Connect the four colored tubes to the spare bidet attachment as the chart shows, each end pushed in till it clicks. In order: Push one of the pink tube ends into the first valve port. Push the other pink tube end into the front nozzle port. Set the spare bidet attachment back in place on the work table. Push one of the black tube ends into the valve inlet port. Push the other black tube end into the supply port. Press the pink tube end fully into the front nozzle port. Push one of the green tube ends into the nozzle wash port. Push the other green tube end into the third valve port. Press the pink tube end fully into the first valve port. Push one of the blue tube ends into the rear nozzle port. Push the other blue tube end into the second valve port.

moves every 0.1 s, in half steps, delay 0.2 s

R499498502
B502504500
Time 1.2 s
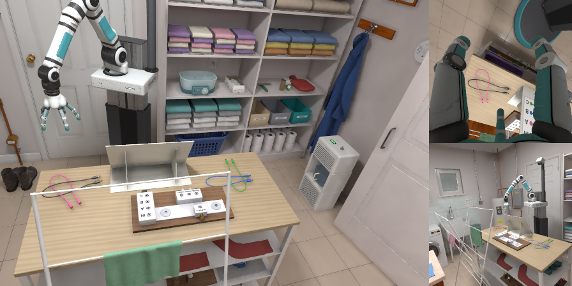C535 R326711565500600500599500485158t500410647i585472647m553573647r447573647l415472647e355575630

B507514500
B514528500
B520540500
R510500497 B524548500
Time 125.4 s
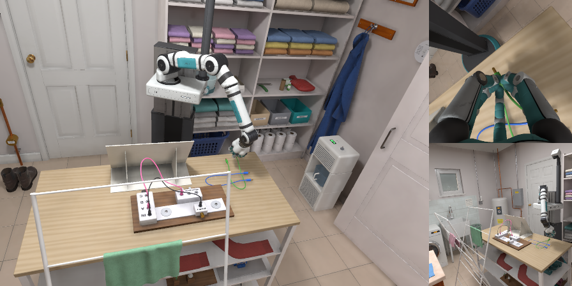C535 R564756591487586550522552417009t500489645i510497645m509509646r490510645l490497645e517628604

R538490504489506504500
R555488504485510506500
R566488503484512508500
R578484504481514508500
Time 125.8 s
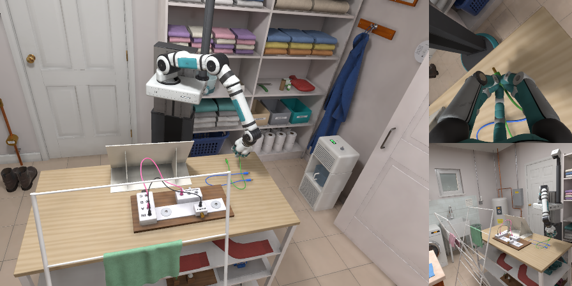C535 R572754591486589544515546412009t500489645i510497645m509509646r490510645l490497645e520628607

R583484503478516509500
R586482500477518507500
R584480496475520506500
R577470481472522501500
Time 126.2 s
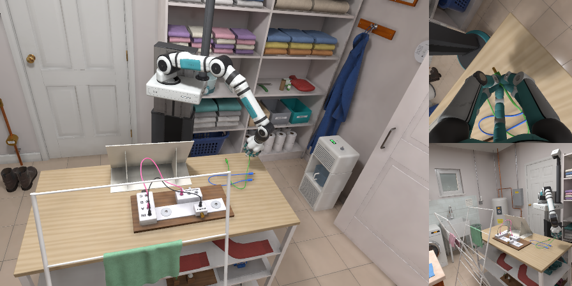C535 R588752591485593533504534406009t500489645i510497645m509509646r490510646l490497645e526634613

R570464468470522497500
R557458455468524493500
R549456449467524490500
R544450443466524489500
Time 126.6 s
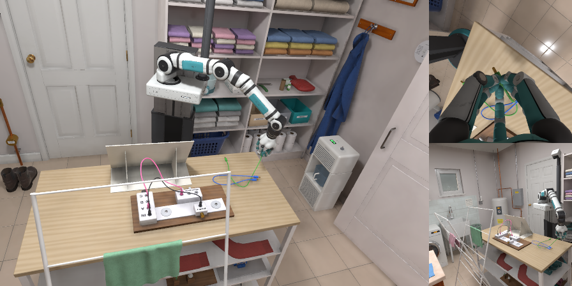C535 R605744582490599512485510402009t500489645i510497645m509509646r490510646l490497645e529638617

R535448441465526490500
R515444441466528492500
R495438444468528496500
R476436446471526498500
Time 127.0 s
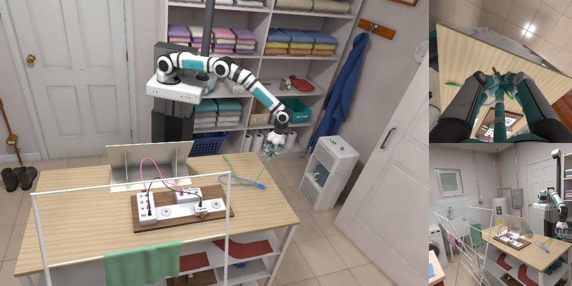C535 R611733568497599489466488407009t500489645i510497645m509509646r490510646l490497645e529634619

R463438449474524498500
R459442456477522500500
R461448462482520501500
R469458468484516501500
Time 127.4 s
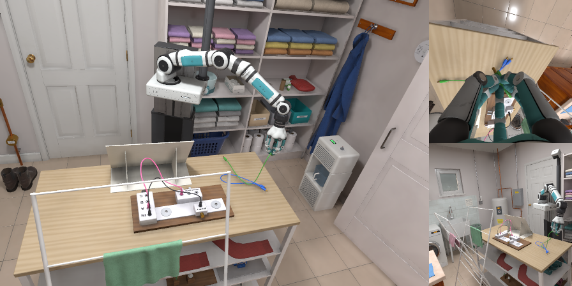C535 R605722558495596474452475416009t500489645i510497645m509509646r490510646l490497645e525622619

R475468476487514500500
R486480489492508501500
R494490498
hold
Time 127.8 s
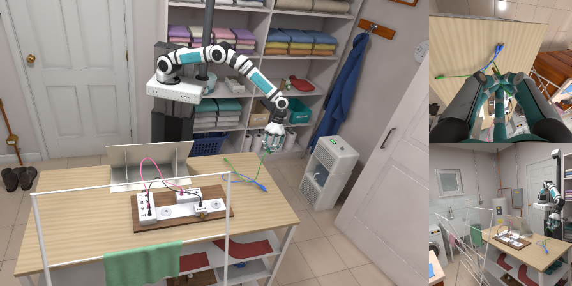C535 R601715552492594466444467424009t500489645i510497645m509509646r490510646l490497645e523617620

hold
hold
hold
hold
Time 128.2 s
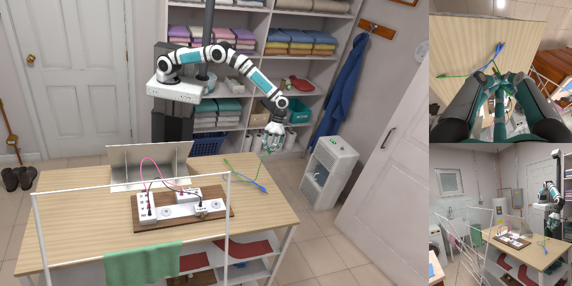C535 R601715553491594466444467424009t500489645i510497645m509509646r490510646l490497645e523617620

hold
hold
hold
hold
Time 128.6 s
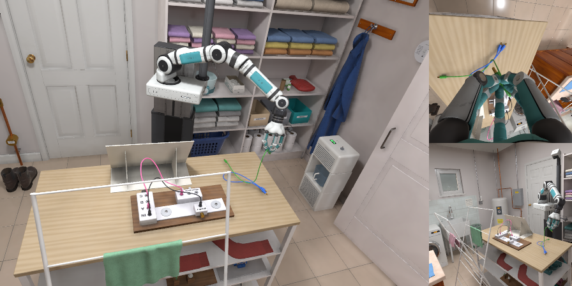C535 R601715553491594466444467424009t500489645i510497645m509509646r490510646l490497645e523617620

hold
hold
hold
hold
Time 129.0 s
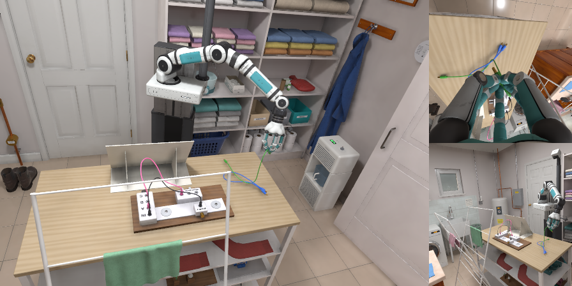C535 R601715553491594466444467424009t500489645i510497645m509509646r490510646l490497645e523617620

hold
hold
hold
hold
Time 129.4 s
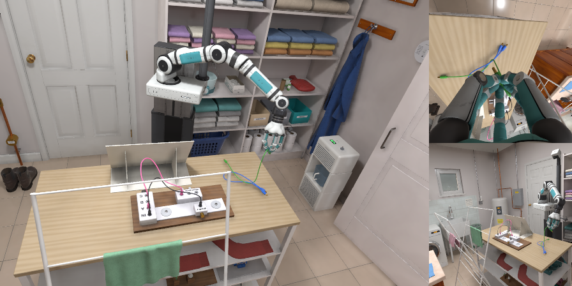C535 R601715553491594466444467424009t500489645i510497645m509509646r490510646l490497645e523617620

hold
hold
hold
R505490491495500496500
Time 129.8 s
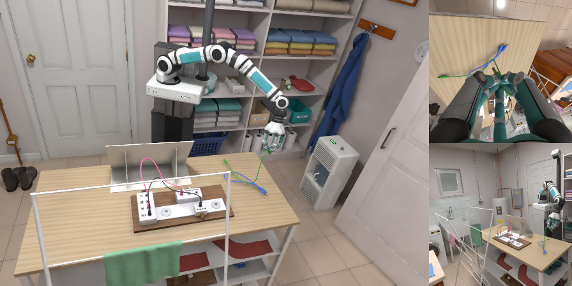C535 R601715553491594466444467424009t500489645i510497645m509509646r490510646l490497645e523617620

R516484479492500491500
R523478470488500486500
R526476462485500483500
R531470456482500481500
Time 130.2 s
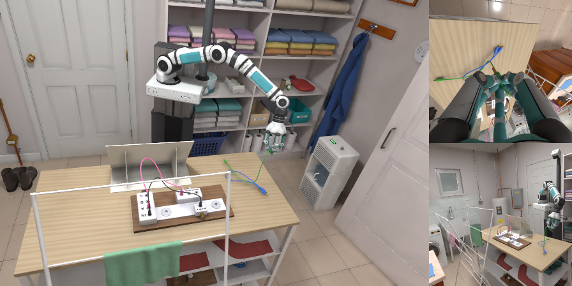C535 R604713548497592461442467426009t500489645i510497645m509509646r490510646l490497645e523617619

R535466454480500480500t500502499i496501498m495496497r505497498l503501498
R534460456480500480500i497501499m496497498r504498498
R532454459483500482500i496501498m495496497r505497497
R525444464487498485500i496501498m496497497
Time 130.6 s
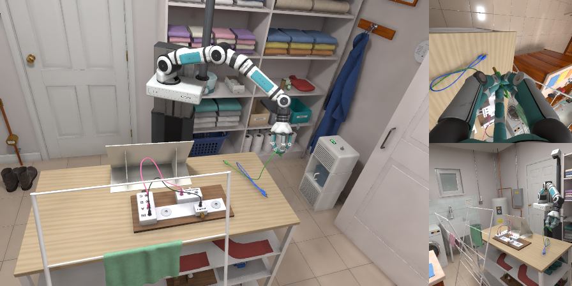C535 R613705537510585448436466431010t500489645i511497645m509510646r490510646l490497645e522618618

R519436472489498489500t500501499i498501499m496498498r504498498l502501499
R514430475492500491500
R511430479495500494500
R509436482495500496500m496497498
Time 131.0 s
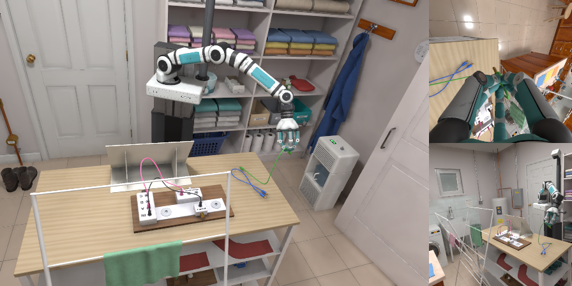C535 R617693531517580443434466433010t500488645i511497645m509510646r490510646l490497645e521617617

R508442483495500496500i497501498
R505452486495500496500
R505462491
R501478496498500499500t500502499
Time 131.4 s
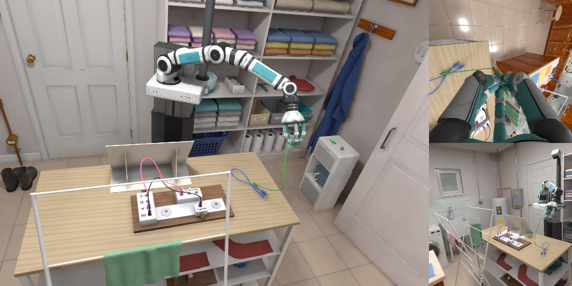C535 R620681526519578441433466434010t500488645i511497645m509510646r490510646l489497645e521617617

hold
R498496503l503501498
Ri496501498m496496497
hold
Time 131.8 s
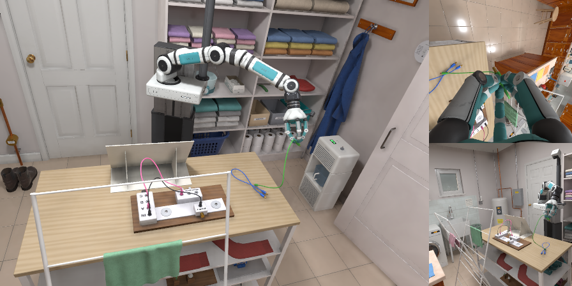C535 R620679525519578440433466434010t500488645i510497645m509510646r490510646l490497645e521617616

Rt500503499m495496497r505497497
Rl504501498
R495496504
hold
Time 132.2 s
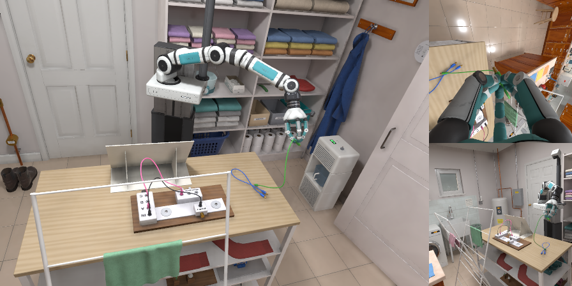C535 R620679526519578440433466434010t500489646i510496645m509510646r490510646l490497645e521617616

hold
Ri495502498
Rm495495497
Rr505496497
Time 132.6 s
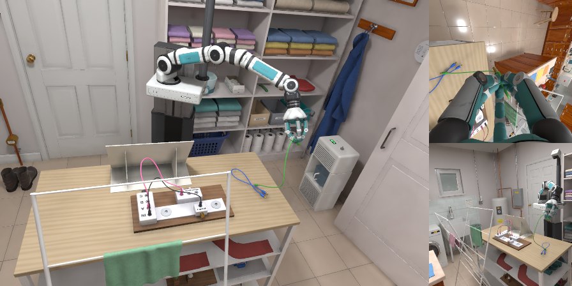C535 R620679526519578440433466434009t500489646i510497645m509510646r490510646l490497645e521617616

R495488506t500503498i495502497m495495496l505502498
R490470513r506496497
R486446522t500504498
R482428529
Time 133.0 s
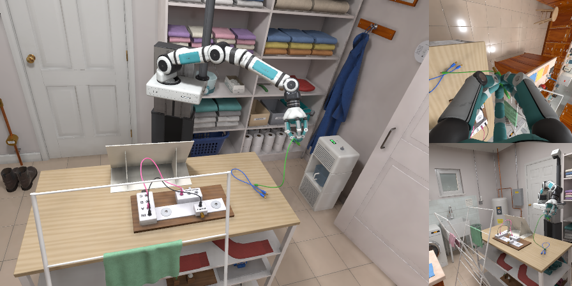C535 R619675527519578440433466434009t500489645i510497645m509510646r490510646l490497645e520615617

R480414533
R479406534m494495496
R472402534
R462402529
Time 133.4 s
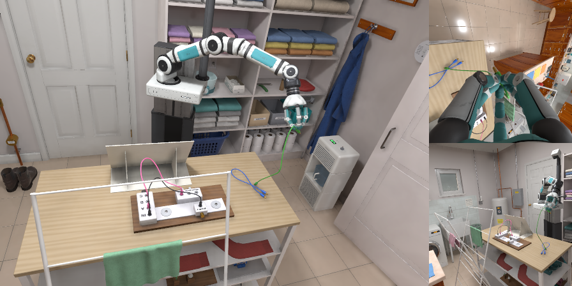C535 R616659532520578440433466434009t500489645i510497645m509510646r490510646l490497645e515603622

R446424511500502503500
R425472486501504506500
R422524467501506508500
R434564467501506508500
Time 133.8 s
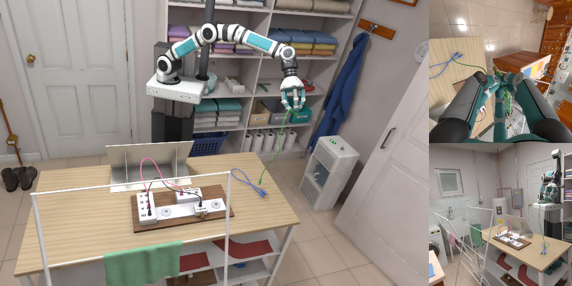C535 R603646533517578440433464435009t500489645i510497645m509510646r490510646l490497645e506592625

R447586477500506510500
R451594488500506510500
R445588493499508512500
R429574494497510513500
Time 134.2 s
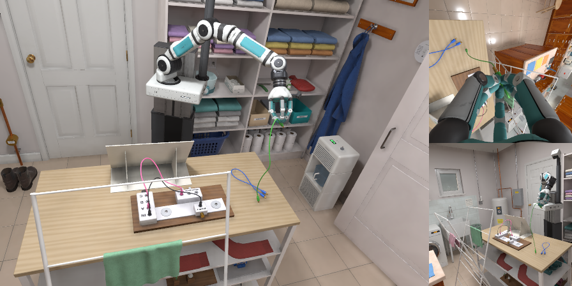C535 R592665528508579440433460438009t500489645i510497645m509510646r490510646l490497645e504591623

R415560493498510516500
R405546492499512517500
R401540494500512520500
R401536494500512520500
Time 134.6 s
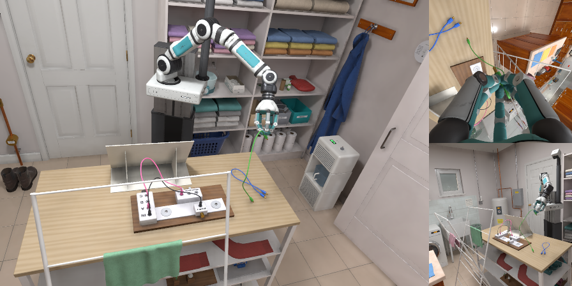C535 R576676526496579439433452443009t500489645i510497645m509510646r490510646l490497645e501590622

R401538494500514520500
R400538492499514522500
R403542491499514522500
R406546491499514522500
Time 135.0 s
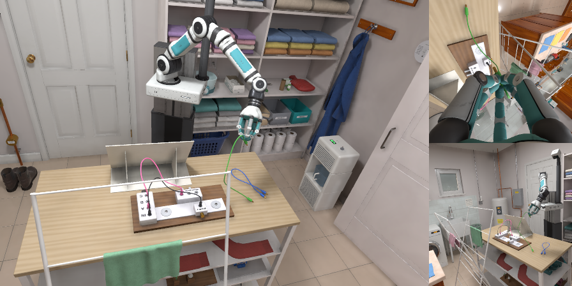C535 R552686524477576440436441450009t500489645i510497645m509510646r490510646l490497645e498588620

R409552491499514522500
R410558492497514523500
R412560490497514523500
R413562489500516523500
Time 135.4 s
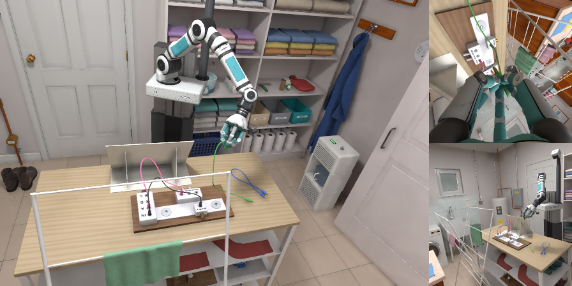C535 R532698522459570442442431457009t500489645i510497645m509510646r490510646l490497645e498591615

R415562485499516522500
R421568485499514522500
R430574479498512519500
R441580472498510516500
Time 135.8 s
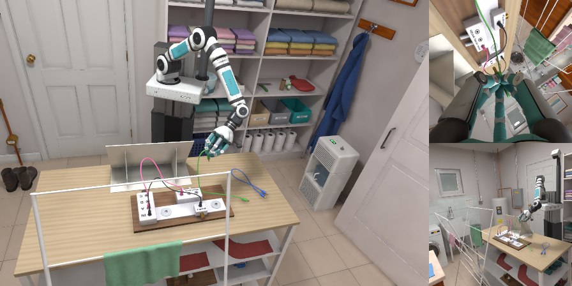C535 R516710518444563447448423463009t500489645i510497645m509510646r490510646l490497645e500600607

R450586467499508512500
R460592467500506510500
R469590471500504507500
R477584480499502504500
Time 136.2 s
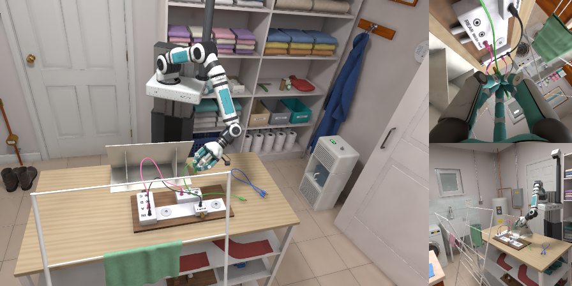C535 R505729511434557451454418466009t500489645i510497645m509510646r490510646l490497645e503617596

R486572489
R492558494499498502500
R497540498
R497518500
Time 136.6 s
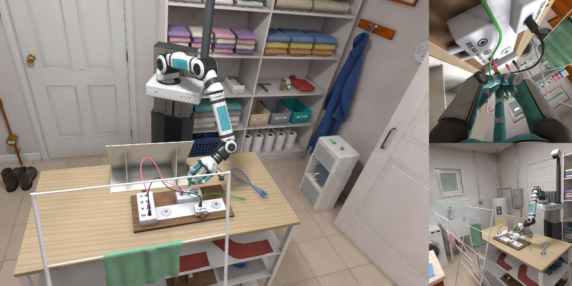C535 R502746508432555451456416467008t500489645i510498645m509509646r491510646l490497645e504632590

hold
hold
hold
hold
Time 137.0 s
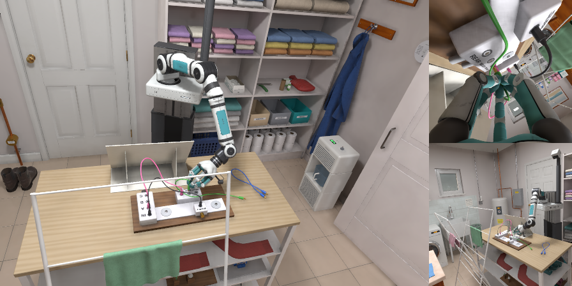C535 R502748507433555451456416467008t500489645i510498645m509509646r491510646l490497645e505634590

hold
R499498502
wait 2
R503502500502502497500
R504508498505500494500
R503510500505500494500
R499510502
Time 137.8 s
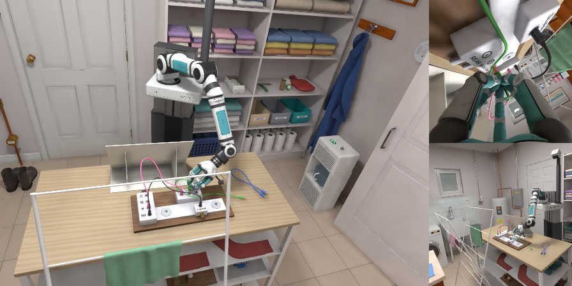C535 R503749507434557452454418465008t500489645i510498645m509509646r491510646l490497645e504634589

R499510502
R498510503
R498510503
R499508502i495501497
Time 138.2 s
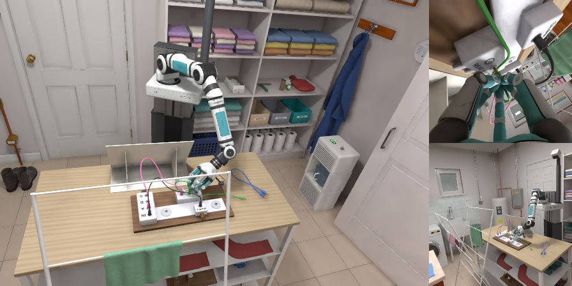C535 R503752507434559453453419465009t500489645i509498645m509509646r491510646l490497645e504636589

R499504502505500491500l505501497
R498502503512500481500
R498500503517500478500
R498500503517500478500
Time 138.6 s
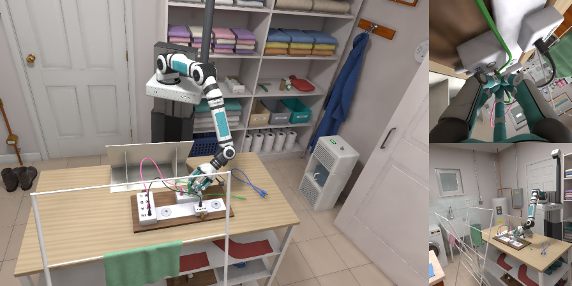C535 R503753507439566456447425461008t500490645i509498645m509509646r491510646l491498645e503634588

R497498500515500477500
R496502502517500478500
R496508505511500486500
R497516508
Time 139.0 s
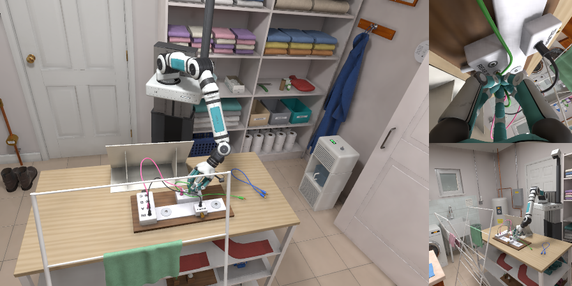C535 R503753507449578463438437454009t500490645i509498645m509510646r491511646l491498645e498628587

R498522509
R497526508m494493496
hold
Rr506493496
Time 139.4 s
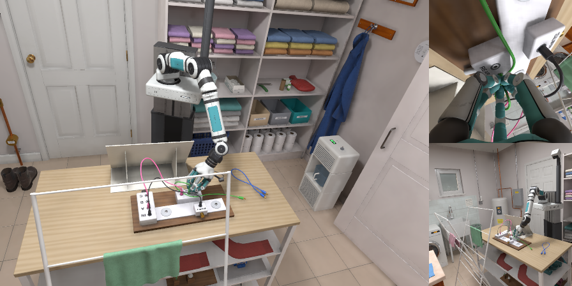C535 R503755507451579464436439453012t500490645i509498644m509513647r490513647l491498645e498629587

Rm494491495
hold
Ri496500498l504500498
R496510502t500498500i500499500m497495497r503496497l500499500
R496504499t500491501i508496501m502502498r499502499l492496501
R497502500t500486502i514494502m506507500r496507500l486494502
R498502503t500488501m506508500r496508500
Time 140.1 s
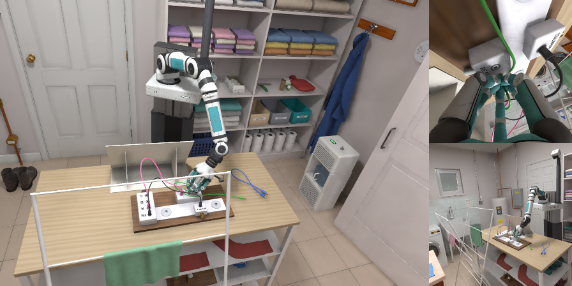C535 R503755507450579464436439453015t500487645i511497645m509513646r489513646l489497645e498629587

R499498504i509497501m505507501r496508501
R502498507t500494501m502503500r498504500
Rt500495502r499501500
R504498505t500495502r500499500
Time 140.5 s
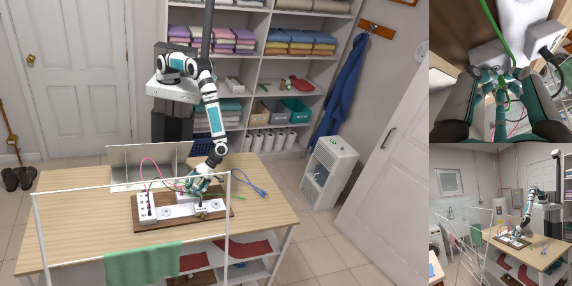C535 R503755507451580465436440453032t500478645i523493646m515520646r485521646l477493647e498628587

R504498505t500494502
R502498507t500493502
R501498506t500493503
R501496506
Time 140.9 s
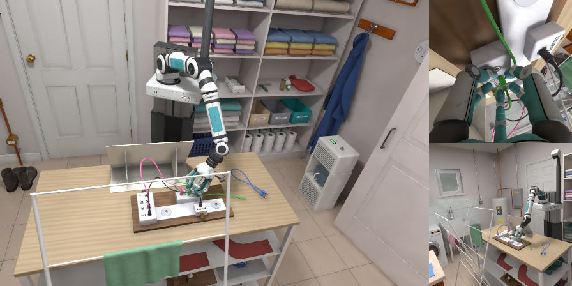C535 R505755508451580465436440452034t500477645i524492646m515521646r485521646l476492647e498628587

R507486508
R513476513501502498500t500494503
R519460515502504491500
R522448517503510482500t500503499
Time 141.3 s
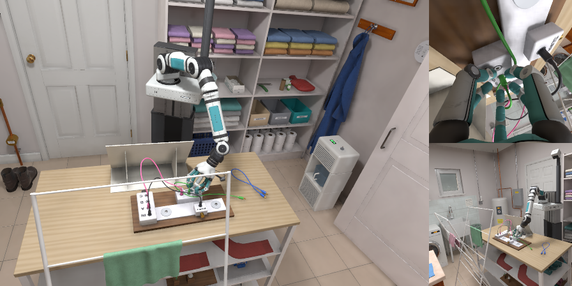C535 R506753509451580465435440453037t500471648i524492646m515521646r485520646l476492647e499626588

R529436518505516471500
R537434518508522460500t500506498i499500500m499499500r501499500l502501500
R547438518511526453500l502501499
R557448518512528449500t500506498i494502498m496495498r504495498l507502497
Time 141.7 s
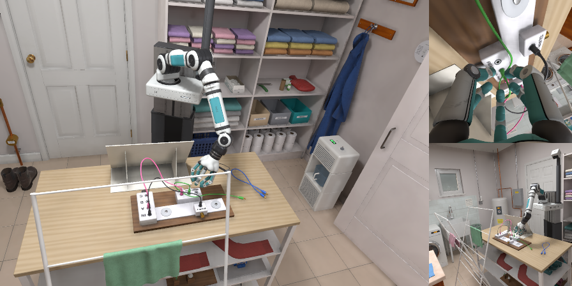C535 R512743513462588471423452457036t500473647i524492646m515521646r485520646l476492647e495614592

R562464518511528446500t500501500i498501500m499498500r501499500l501500500
R563478516513528444500t500502499i498501499m499498499r501498499l502501499
R563494516513528444500t500504499i495501498m497495498r503495498l505502498
R561508516511528446500t500499501i501500501m501501501r499501501l498499501
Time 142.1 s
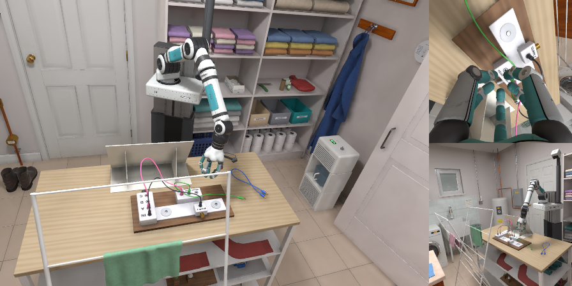C535 R527733517497599484404493475028t500478646i521493646m513518646r487518646l480494646e490605594

R553520513511526450500t500498501i502499502
R547528511510524455500m502503502
R538536509509522456500
R534542508508520460500
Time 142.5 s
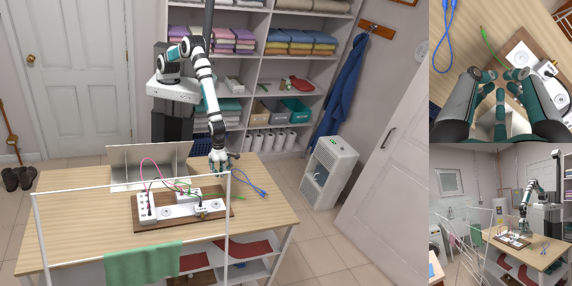C535 R540737520529595489404529494029t500478646i521493647m513518646r487518646l479493646e487607592

R528544506508518463500
R524546505506518466500
R518542503503516470500
R513536503504512475500
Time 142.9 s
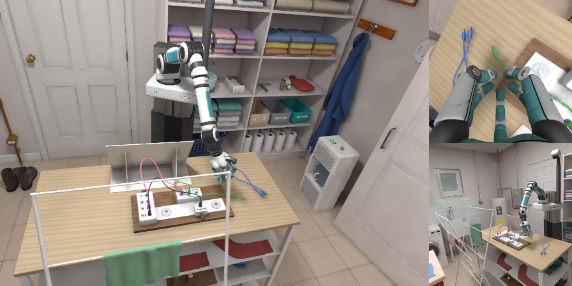C535 R548746521551585489415552509029t500478646i522493647m514518647r486518647l479493646e487614587

R507526500503508482500
R503512500500506490500
R499502502
hold
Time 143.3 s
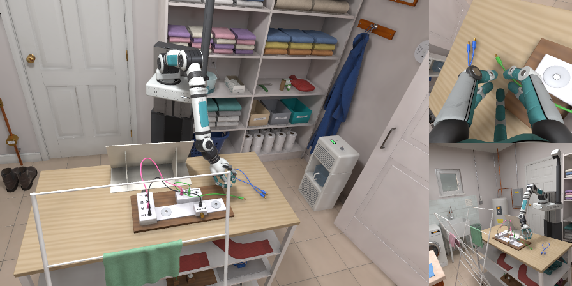C535 R550752520561578487423562516029t500478646i522493647m514518647r486518647l479493646e486620584

hold
hold
R510508500501498498500
R523520500
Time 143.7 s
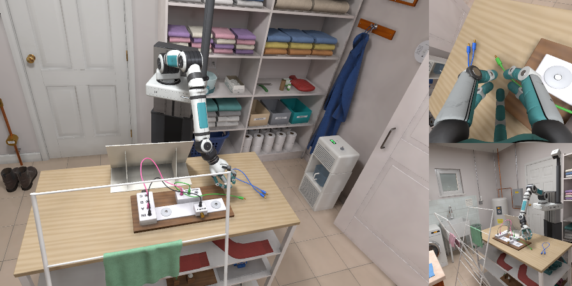C535 R550752520561578486424563516029t500478646i522493647m514518647r486518647l479493646e486620584

R534530498500498500500
R539536495500498500500
R540540493500498500500
R538540494500498500500
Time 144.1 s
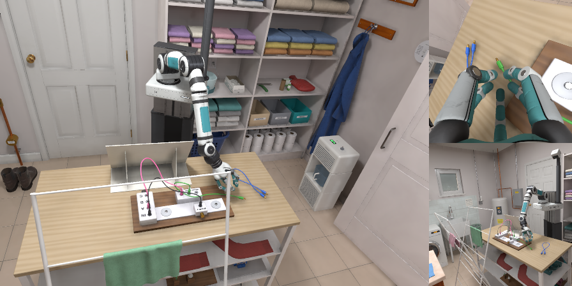C535 R557758519562578488424563515029t500478646i522493647m514518647r486518647l479493646e490628583

R532534497500498500500
R524528498
R517520498
R513516500
